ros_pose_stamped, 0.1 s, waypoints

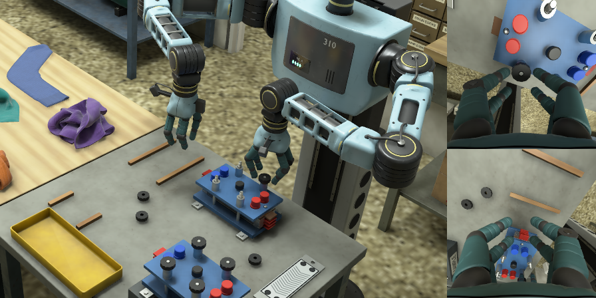R 423 -153 145, 0 0 -100, -94 -34 0, 27, tips 18 -22 131, 19 22 131, -19 22 131, -19 -21 131. L 330 53 111, 0 0 -100, 38 -93 0, 35, tips 18 26 131, 19 -26 131, -19 -25 131, -19 25 131. Base. Camera 1442 819 1125, -63 -52 -58, -68 73 9
right_pose: {position: {x: 0.4233, y: -0.1526, z: 0.1449}, orientation: {x: -0.819, y: 0.574, z: 0.001, w: 0.002}}
right_gripper: {position: 0.0274}
right_thumb: {thumb_x: 0.0182, thumb_y: -0.0218, thumb_z: 0.1309}
right_index: {index_x: 0.0186, index_y: 0.0218, index_z: 0.1310}
right_middle: {middle_x: -0.0186, middle_y: 0.0220, middle_z: 0.1310}
right_ring: {ring_x: -0.0186, ring_y: -0.0214, ring_z: 0.1308}
left_pose: {position: {x: 0.3298, y: 0.0527, z: 0.1110}, orientation: {x: -0.981, y: -0.193, z: -0.001, w: 0.001}}
left_gripper: {position: 0.0350}
left_thumb: {thumb_x: 0.0183, thumb_y: 0.0256, thumb_z: 0.1313}
left_index: {index_x: 0.0186, index_y: -0.0256, index_z: 0.1315}
left_middle: {middle_x: -0.0186, middle_y: -0.0251, middle_z: 0.1314}
left_ring: {ring_x: -0.0186, ring_y: 0.0245, ring_z: 0.1309}
base: {forward: 0.0000, left: 0.0000, turn_left: 0.000}

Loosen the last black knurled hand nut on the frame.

right_pose: {position: {x: 0.4234, y: -0.1519, z: 0.1449}, orientation: {x: -0.819, y: 0.574, z: 0.003, w: -0.001}}
right_gripper: {position: 0.0279}
right_thumb: {thumb_x: 0.0182, thumb_y: -0.0220, thumb_z: 0.1310}
right_index: {index_x: 0.0186, index_y: 0.0222, index_z: 0.1311}
right_middle: {middle_x: -0.0186, middle_y: 0.0217, middle_z: 0.1311}
right_ring: {ring_x: -0.0186, ring_y: -0.0217, ring_z: 0.1309}
left_pose: {position: {x: 0.3298, y: 0.0597, z: 0.1106}, orientation: {x: -1.000, y: 0.016, z: 0.000, w: 0.000}}
left_gripper: {position: 0.0346}
left_thumb: {thumb_x: 0.0183, thumb_y: 0.0254, thumb_z: 0.1313}
left_index: {index_x: 0.0186, index_y: -0.0253, index_z: 0.1315}
left_middle: {middle_x: -0.0186, middle_y: -0.0252, middle_z: 0.1315}
left_ring: {ring_x: -0.0186, ring_y: 0.0241, ring_z: 0.1308}
base: {forward: 0.0004, left: -0.0006, turn_left: -0.001}
